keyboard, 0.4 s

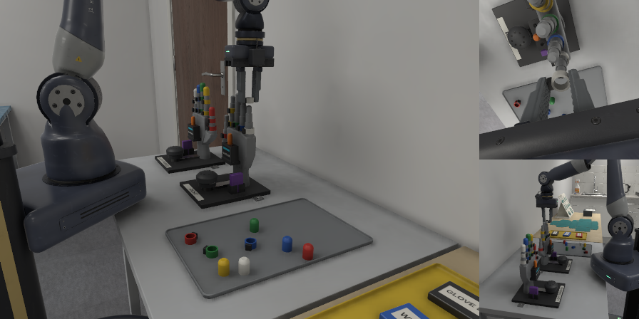R 21 109 847, -2 100 -1, 89 2 46, 27. Base. Camera 362, 0 30 95, 100 0 0

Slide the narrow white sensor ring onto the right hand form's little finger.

> d3 f21 w2 k2 j4 x6
